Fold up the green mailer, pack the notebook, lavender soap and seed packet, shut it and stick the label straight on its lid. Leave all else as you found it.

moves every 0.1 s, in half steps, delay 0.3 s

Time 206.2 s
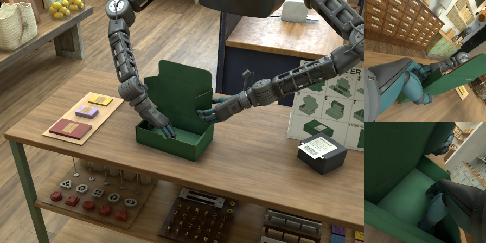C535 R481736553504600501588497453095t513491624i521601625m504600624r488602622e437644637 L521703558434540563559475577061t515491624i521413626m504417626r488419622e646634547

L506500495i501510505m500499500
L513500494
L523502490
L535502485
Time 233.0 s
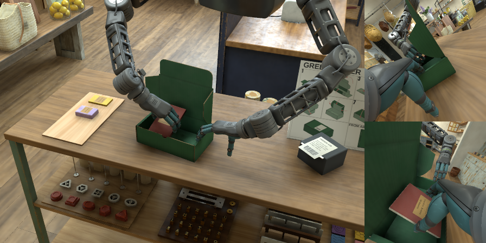C535 R486719555518593533587500451085t515498625i521597626m504598625r487598622e438635627 L529723528471595515583533454096t516512623i521395624m504393625r487393622e631655552

R502528506488500508500
R502522509484500509500
R502516509481500509500 Lm499507503
R502514509481500511500t499521501
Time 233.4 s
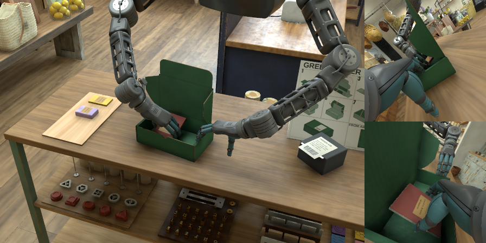C535 R487728555517594530587500451085t515498625i521597626m504598625r487598622e441640626 L529723528471595515583533454096t516512623i521395624m504394625r487393622e631655552

R504514507481500511500 Li500513503
R505514509482500510500
R504514510484498509500 Lm499507502
R504512510487498506500
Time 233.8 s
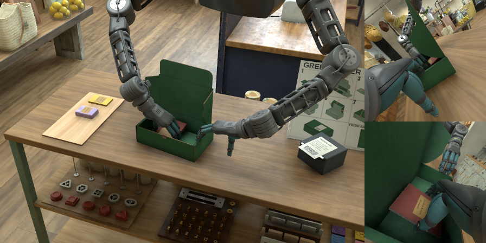C535 R487732556510598518587500451085t515498624i521597626m504598625r487598622e438640631 L529723528471595515583533454096t516512623i521395624m504393626r487393622e631655552

R505510509493500504500
R505508512495500504500
R505508512497500503500 Li499513503m498507501
R505508512498500501500
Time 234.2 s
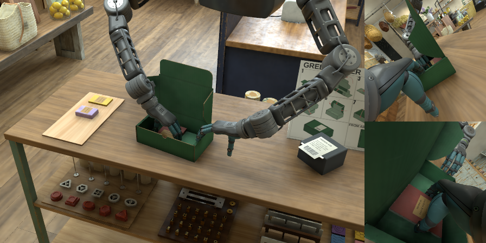C535 R488735557503600505588500452085t515497624i521597626m504597625r487598622e435639634 L529723528471595515583533454096t516512623i521396624m504393626r487393622e632655553

hold
hold
Rt502521501
Lm498506502
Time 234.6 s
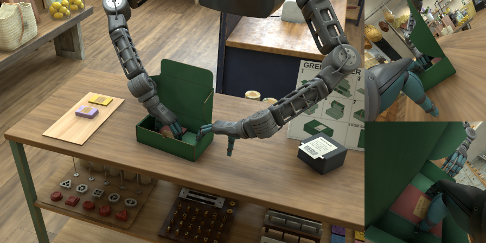C535 R488735558502600501587499451085t514497624i521597626m503597625r487598622e434639636 L529723528471595515583533454096t516512623i521396624m504394625r487393622e632655553

hold
Li499513503
hold
hold
Lm499506502
R501502504500500500500
Rt503521501
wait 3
R500500503
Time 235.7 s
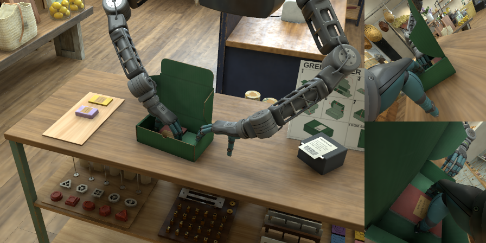C535 R488735558502600500587498451085t514497624i521597626m504598625r487598622e434639636 L529723528471595515583533454096t516512623i521395624m504393625r487393622e631655552

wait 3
Rt502513501i500494501m500495500r500498500
Rt500502500i500499500m500499500r500499500
Rt500498500i500502500m500502500r500502500
Rt500496500i500503500m500504500r500503500
Rt500493499i500504500m500508500r500506500
Rt501492499i500506499m500508500r500507500 Li500513503
R501502502t501495499m500505500 Lm499507502
hold
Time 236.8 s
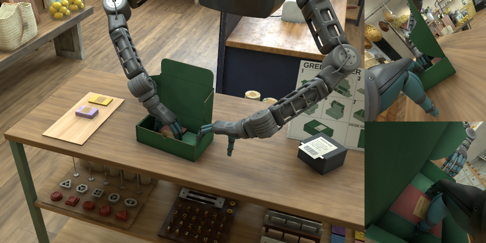C535 R488735558502600501587499451090t514494624i521600626m503600625r487600622e434639636 L529723528471595515583533454096t516512623i521395624m504393625r487393622e631655552

hold
hold
Rm501499500
hold
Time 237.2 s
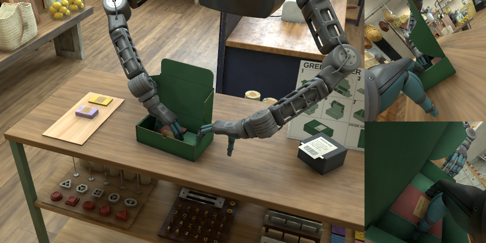C535 R488735558502600501587499451096t515487623i521604625m503607625r487607622e434639636 L529723528471595515583533454096t516512623i521395624m504393625r487393622e631655552

R498490501503500500500
R494462502506500500500
R490438501504500499500
R489428499504500499500
R487428501504500499500
R476434503503500497500
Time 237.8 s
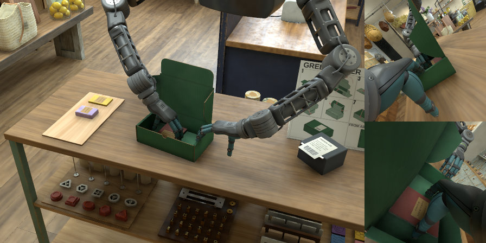C535 R487730558502600503587500451096t515488623i521604625m504606625r487607622e433636636 L529723528471595515583533454096t516512623i521395624m504393625r487393622e631655552

R462448512
R446462520500500500500
R431478531498498501500
R415490540497498503500
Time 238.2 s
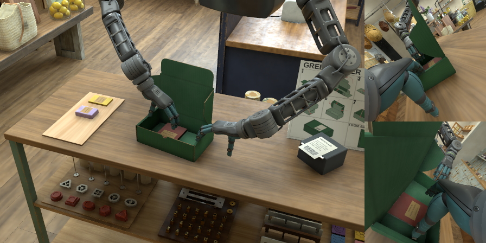C535 R483715558503600505587500451096t515488623i521604625m504606625r487607622e428628638 L529723528471595515583533454096t516512623i521395624m504393625r487393622e631655552

R409500545494498502500
R406506548
R406510548498498501500
R408514546500494503500
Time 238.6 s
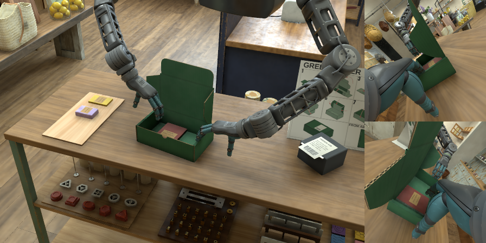C535 R467711564502600502588500452096t515488623i521604625m504606625r487607622e422624649 L529723528471595515583533454096t516512623i521395624m504393625r487393622e631655552

R406516545500494503500
R406518545500494500500 Lm500507502
R406516548502492499500
R406518548503492500500
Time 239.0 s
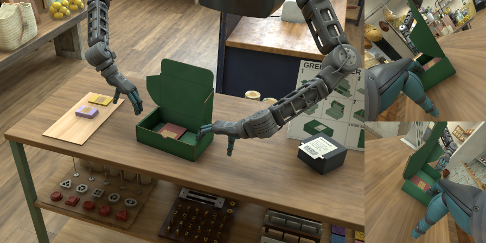C535 R446713574500600500589500455096t515488623i521604625m504606625r487607622e419624661 L529723528471595515583533454096t516512623i521395624m504393625r487393622e631655552

R406516545501494502500 Lm499507502
R408518546500494500500
R408518546500492500500
R408516546501492502500
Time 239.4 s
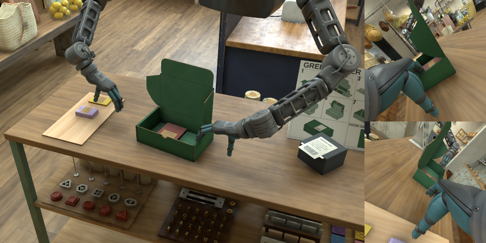C535 R425716583500600500591500460096t515488623i521604625m504606625r487607622e419625666 L529723528471595515583533454096t516512623i521395624m504393625r487393622e631655552

R422514539501494502500 Li499513503
R459508520
R490504506
hold
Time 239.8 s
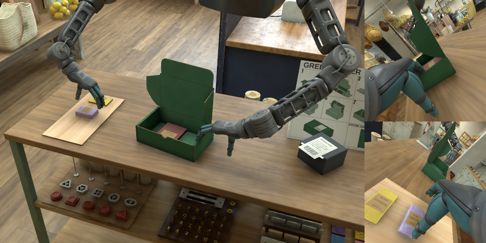C535 R405720593501600500593500464096t515488623i521604625m504606625r487607622e419628665 L529723528471595515583533454096t516512623i521395624m504393625r487393622e631655552

hold
hold
hold
Li500513503
hold
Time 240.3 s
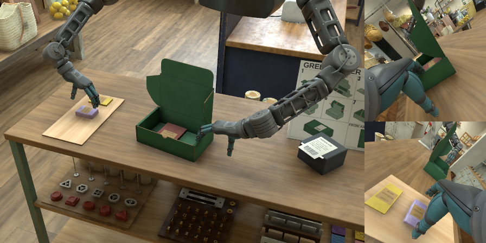C535 R402721594500600500594500465096t515488623i521604625m504606625r487607622e420629664 L529723528471595515583533454096t516512623i521395624m504393625r487393622e631655552

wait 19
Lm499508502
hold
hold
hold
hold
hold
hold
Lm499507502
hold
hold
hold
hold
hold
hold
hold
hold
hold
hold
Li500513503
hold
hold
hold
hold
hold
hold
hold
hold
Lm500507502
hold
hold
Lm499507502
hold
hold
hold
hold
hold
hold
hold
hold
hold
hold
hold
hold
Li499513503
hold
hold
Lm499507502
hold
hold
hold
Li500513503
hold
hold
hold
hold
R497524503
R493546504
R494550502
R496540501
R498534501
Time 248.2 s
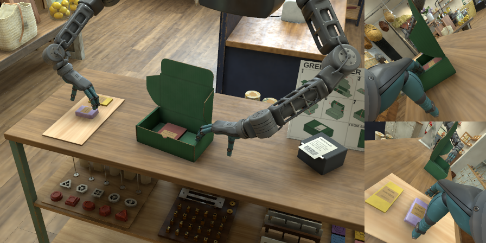C535 R402724594500600500594500465096t515488623i521604625m504606625r487607622e420630662 L529723528471595515583533454096t516512623i521396624m504394625r487393622e631655552

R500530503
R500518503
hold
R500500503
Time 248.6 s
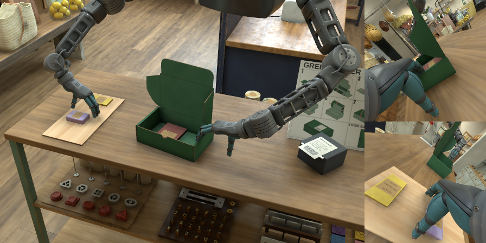C535 R401732594501600500594499465096t515488623i521604625m504606625r487607622e424636656 L529723528471595514583532454096t516512623i521396624m504394625r487393622e631655552

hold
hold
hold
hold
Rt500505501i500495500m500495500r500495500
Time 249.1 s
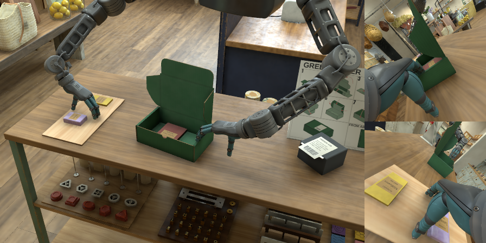C535 R401734594500600500594500465096t515488623i521604625m504606625r487607622e425637655 L529723528471595514583532454096t516512623i521396624m504394625r487393622e631655552

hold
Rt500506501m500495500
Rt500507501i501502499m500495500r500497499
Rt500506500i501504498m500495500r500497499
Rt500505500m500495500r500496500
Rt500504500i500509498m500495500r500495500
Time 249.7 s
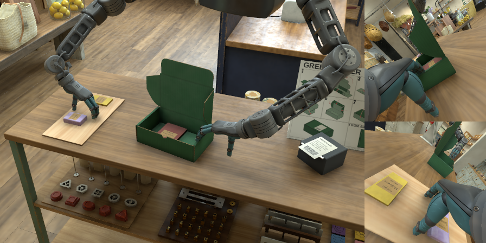C535 R401734594500600500594500465090t515493624i520595627m504601625r487602622e425637655 L529723528471595514583532454096t516512623i521396624m504394625r487393622e631655552

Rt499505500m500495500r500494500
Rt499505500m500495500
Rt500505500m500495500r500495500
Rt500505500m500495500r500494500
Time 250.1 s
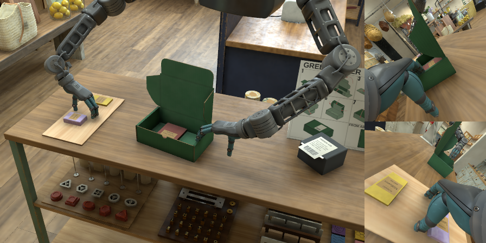C535 R401734594500600500594500465081t515500624i521598627m504594625r487596622e425637655 L529723528471595514583532454096t516512623i521396624m504394625r487393622e631655552

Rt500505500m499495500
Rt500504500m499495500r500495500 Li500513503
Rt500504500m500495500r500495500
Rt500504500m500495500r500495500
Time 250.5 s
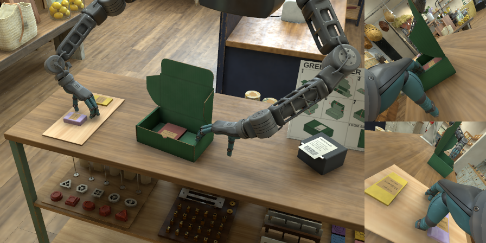C535 R401734594500600500594500465074t515506624i521602625m505588625r487589621e425637655 L529723528471595514583532454096t516512623i521396624m504394625r487393622e631655552

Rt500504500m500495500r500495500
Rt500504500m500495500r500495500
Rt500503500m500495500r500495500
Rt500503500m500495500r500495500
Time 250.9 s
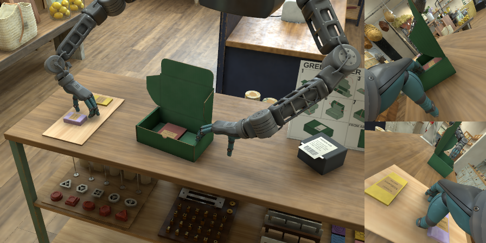C535 R401734594500600500594500465066t515511624i521602625m504582625r487584621e425637655 L529723528471595514583532454096t516512623i521396624m504394625r487393622e631655552

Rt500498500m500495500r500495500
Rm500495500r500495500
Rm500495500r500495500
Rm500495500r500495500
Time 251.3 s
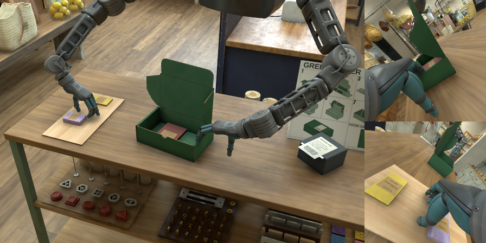C535 R401734594500600500594500465060t515514624i521602625m504576625r487578621e425637655 L529723528471595514583532454096t516512623i521396624m504394625r487393622e631655552

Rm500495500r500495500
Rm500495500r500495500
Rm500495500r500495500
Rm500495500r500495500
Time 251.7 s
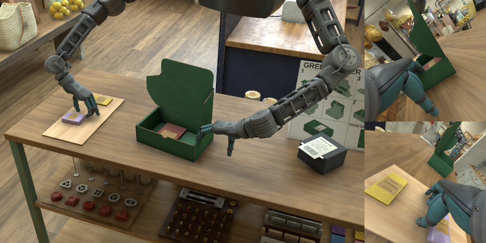C535 R401734594500600500594500465059t515512624i521602625m504570625r487572622e425637655 L529723528471595514583532454096t516512623i521396624m504394625r487393622e631655552

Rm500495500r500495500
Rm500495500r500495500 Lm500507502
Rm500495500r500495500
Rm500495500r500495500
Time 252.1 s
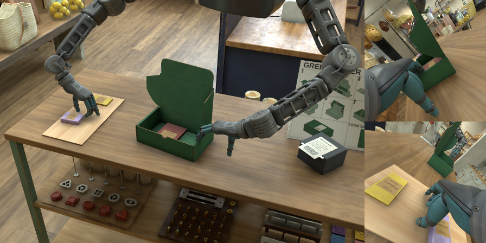C535 R401734594500600500594500465057t515512624i521602625m504564625r487566622e425637655 L529723528471595514583532454096t516512623i521396624m504394625r487393622e631655552

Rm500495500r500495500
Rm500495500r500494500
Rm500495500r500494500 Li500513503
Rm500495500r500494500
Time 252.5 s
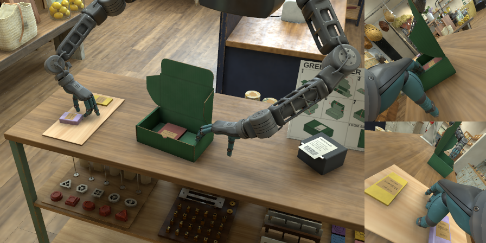C535 R401734594500600500594500465054t515511624i521602625m504558625r487561622e425637655 L529723528471595514583532454096t516512623i521396624m504394625r487393622e631655552

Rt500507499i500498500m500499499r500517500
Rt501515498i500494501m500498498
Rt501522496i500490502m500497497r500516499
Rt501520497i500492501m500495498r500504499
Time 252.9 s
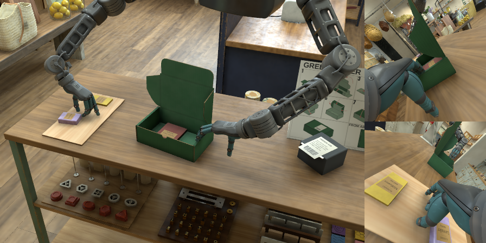C535 R401734594500600500594500465050t515512624i521602625m504552625r487554622e425637655 L529723528471595514583532454096t516512623i521396624m504394625r487393622e631655552

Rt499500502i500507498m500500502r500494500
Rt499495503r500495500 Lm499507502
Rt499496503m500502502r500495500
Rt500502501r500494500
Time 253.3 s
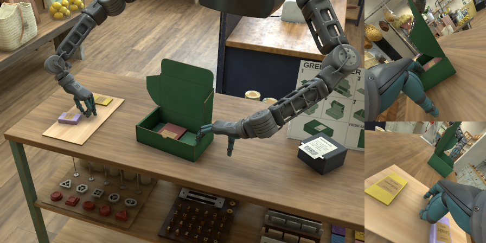C535 R401734594500600500594500465019t516534621i520587629m504548623r487572621e425637655 L529723528471595514583532454096t516512623i521396624m504394625r487393622e631655552

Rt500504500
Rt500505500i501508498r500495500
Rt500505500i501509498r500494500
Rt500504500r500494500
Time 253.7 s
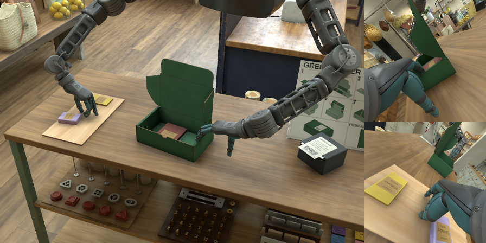C535 R401734594500600500594500465029t515529625i520595627m504550625r487564622e425637655 L529723528471595514583532454096t516512623i521396624m504394625r487393622e631655552

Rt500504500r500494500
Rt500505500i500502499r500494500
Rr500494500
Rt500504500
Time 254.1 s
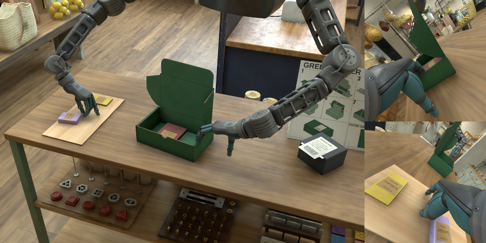C535 R401734594500600500594500465027t515534625i521602626m504550625r487557622e425637655 L529723528471595514583532454096t516512623i521396624m504394625r487393622e631655552

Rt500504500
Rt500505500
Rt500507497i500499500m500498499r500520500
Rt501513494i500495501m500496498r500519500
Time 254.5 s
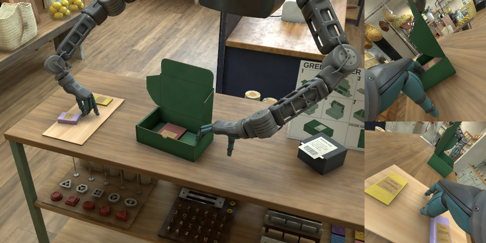C535 R401734594500600500594500465021t515539625i521599626m504550625r487551622e425637655 L529723528471595514583532454096t516512623i521396624m504393625r487393622e631655552

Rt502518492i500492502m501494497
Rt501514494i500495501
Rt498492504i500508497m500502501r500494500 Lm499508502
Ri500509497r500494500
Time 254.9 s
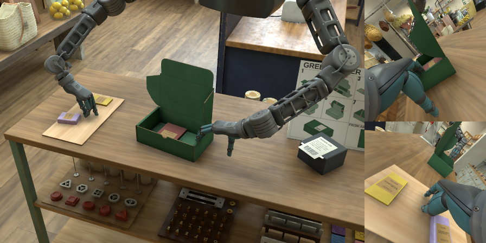C535 R401734594500600500594500465008t516548622i521593628m504549625r487567622e425637655 L529723528471595514583532454096t516512623i521396624m504394625r487393622e631655552

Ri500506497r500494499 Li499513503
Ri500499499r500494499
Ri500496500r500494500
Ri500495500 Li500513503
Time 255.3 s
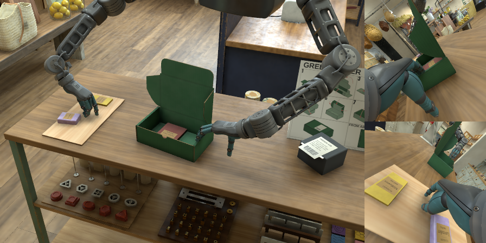C535 R401734594500600500594500465009t517548623i521597626m504548624r487564622e425637655 L529723528471595514583532454096t516512623i521396624m504394625r487393622e631655552

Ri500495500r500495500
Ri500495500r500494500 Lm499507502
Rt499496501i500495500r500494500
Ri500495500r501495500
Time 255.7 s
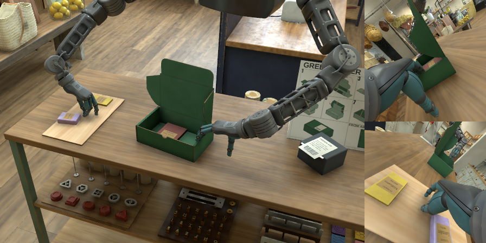C535 R401734594500600500594500465011t516545624i521593625m504549625r487558622e425637655 L529723528471595515583532454096t516512623i521396624m504394625r487393622e631655552

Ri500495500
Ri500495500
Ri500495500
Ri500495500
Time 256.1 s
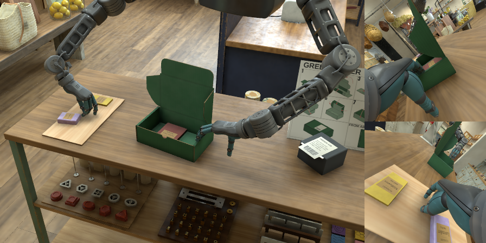C535 R401734594500600500594500465011t516542625i521587625m504550625r487552622e425637655 L529723528471595515583532454096t516512623i521396624m504394625r487393622e631655552

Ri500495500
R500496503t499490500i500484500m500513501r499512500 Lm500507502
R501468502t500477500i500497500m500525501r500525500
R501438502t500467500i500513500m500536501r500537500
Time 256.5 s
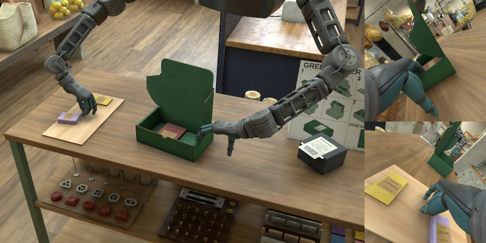C535 R401734594500600500594500465009t516541625i521581625m504550625r488551622e425637655 L529723528471595515583532454096t516512623i521396624m504394625r487393622e631655552

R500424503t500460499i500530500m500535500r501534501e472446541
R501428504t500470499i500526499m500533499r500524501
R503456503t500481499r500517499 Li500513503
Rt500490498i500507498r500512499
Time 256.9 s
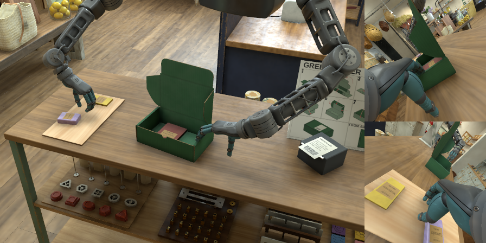C535 R401725594500600500594500465049t515517625i521582626m504579627r488580622e422633659 L529723528471595514583533454096t516512623i521396624m504394625r487393622e631655552

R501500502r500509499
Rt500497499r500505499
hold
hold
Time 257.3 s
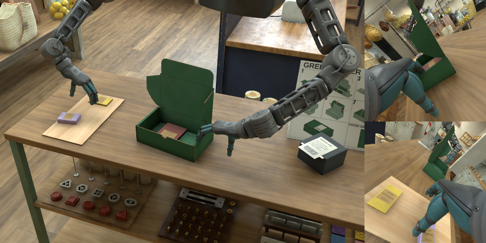C535 R401717594500600500594500465096t515490624i521604625m504605625r488603622e419626664 L529723528471595514583532454096t516512623i521396624m504394625r487393622e631655552

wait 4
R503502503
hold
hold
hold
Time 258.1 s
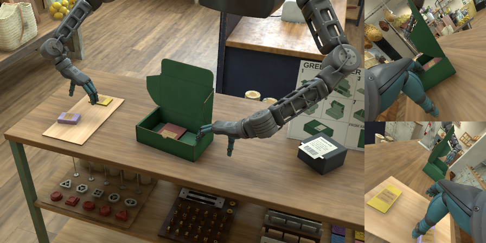C535 R401717594500600500594500465096t515488623i521605624m504605625r488607621e419626664 L529723528471595514583532454096t516512623i521396624m504394625r487393622e631655552

hold
hold
hold
Lm499507502
hold
hold
hold
hold
hold
Li501513503
hold
hold
Li500513503
hold
hold
hold
hold
hold
hold
hold
hold
hold
hold
Lm500507502
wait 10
Li499513503
hold
hold
Li500513503m499508502
R498502501500504500500t500509501i500491501m500493500r500492500
R493504498500516500500m500488500r500487500
R488506495500530500500t500508501i500492501
R486506493500536500500t500505500i500496500m500495500
R486506493500536500500t500504501m500501500 Lm499507502
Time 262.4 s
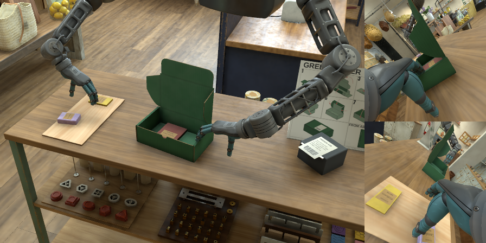C535 R401717594500600500593500463094t515493624i521600625m504602625r488602621e419626664 L529723528471595514583532454096t516512623i521396624m504394625r487393622e631655552

R488508495500536500500t500511501i500494501m500499500
R488508495500536500500t500501500i500499500
R486508493498536501500
R485506492497536500500
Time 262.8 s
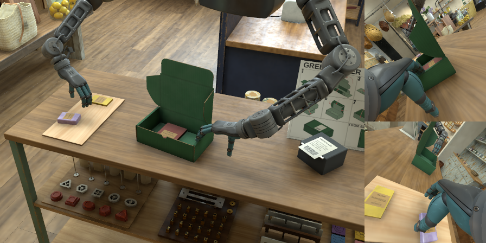C535 R398718592500600501580500440080t515500625i521594625m504595625r488594621e419627667 L529723528471595514583532454096t516512623i521396624m504394625r487393622e631655552

R486506493499536498500 Lm500507502
R486508493500536500500
R486508493500536500500
R488508492500536500500
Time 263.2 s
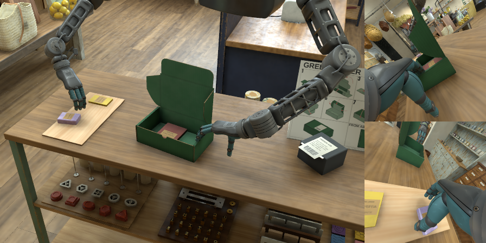C535 R395720590501600500561499421077t515501624i521593625m504593625r488594621e418626671 L529723528471595514583532454096t516512623i521396624m504394625r487393622e631655552

R486506493498536501500
R486506493498536501500
R486506493500536500500
R488508492500536500500
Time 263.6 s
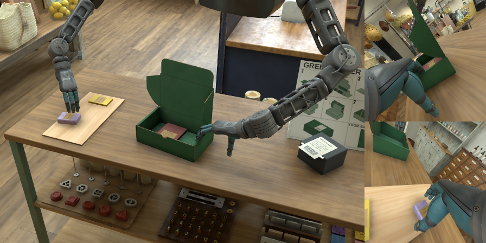C535 R392721587501600500537500407078t515500624i521593625m504593625r488594621e418626674 L529723528471595514583532454096t516512623i521396624m504394625r487393622e631655552

R488508492498536501500
R486506493500536500500
R486506493500536500500
R489506494500532500500
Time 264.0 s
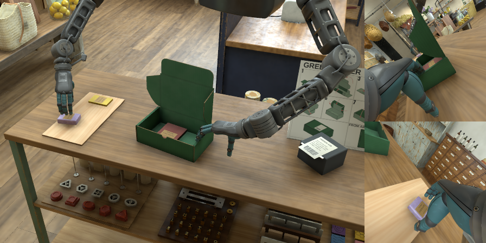C535 R389723585501600500510500401078t515500624i521593625m504593625r488594621e418624675 L529723528471595514583532454096t516512623i521396624m504394625r487393622e631655552

R495504497500518500500
hold
hold
R501502504500500500500
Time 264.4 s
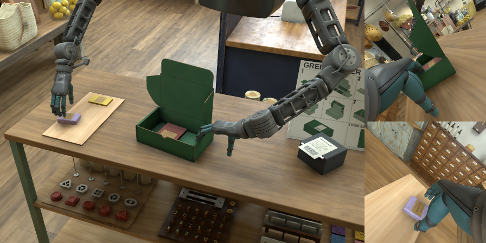C535 R386724584501600500486500401078t515500624i521593625m504593625r488594621e417621673 L529723528471595514583532454096t516512623i521396624m504394625r487393622e631655552

Li501513503
hold
hold
Li500513503
hold
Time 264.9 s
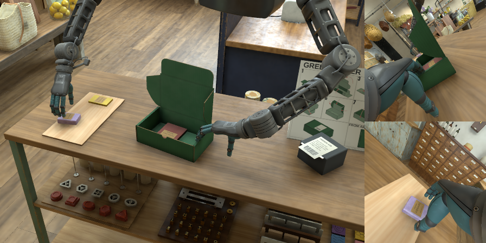C535 R386724584501600500485500401078t515500624i521593625m504593625r488594621e417621673 L529723528471595514583532454096t516512623i521396624m504394625r487393622e631655552

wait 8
Lm499507501
hold
hold
R504524505500502500500
R507546505 Li500513503
R508550503 Lm500507502
R504540502
R498522504 Lm500506502
R500508503
